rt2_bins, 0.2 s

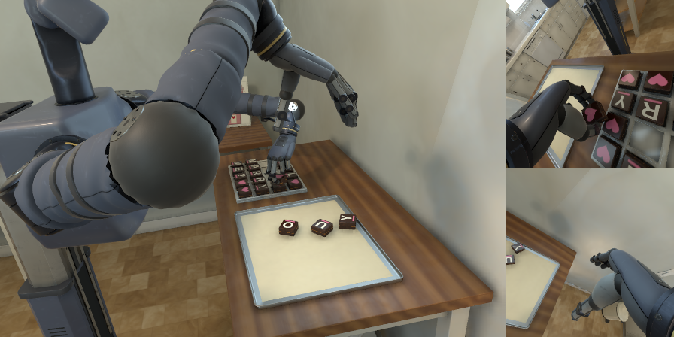R 489 -141 408, 0 0 -100, 100 0 0, 96, tips 15 -12 123, 21 106 124, 4 106 125, -13 107 122, -28 104 102. L 464 348 75, 0 0 -100, 58 82 0, 38, tips 15 -20 124, 24 -73 125, 6 -73 125, -10 -41 61, -21 -40 55. Camera 374 -742 601, 1 91 -41, 99 -5 -10

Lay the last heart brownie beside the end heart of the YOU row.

0 128 128 128 128 128 128 0 128 128 128 128 128 128 128 128 128 128 128 128 128 128 128 126 161 126 127 128 194 193 128 128 128 128 128 128 128 128 128 128 128 128 128 128 128
